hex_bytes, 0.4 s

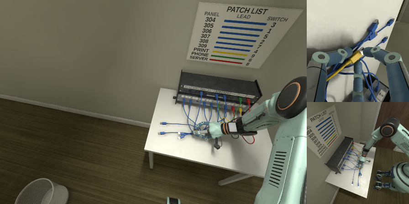R 254 725 347, -71 67 22, -49 -69 54, 25, tips 0 -20 146, 17 10 147, -18 11 146. Base. Camera 758, 0 78 62, 100 0 0

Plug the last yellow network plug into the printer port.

7FA7FA7F8800800800ECF80083F8017D17E77FC83A7D7802800800800
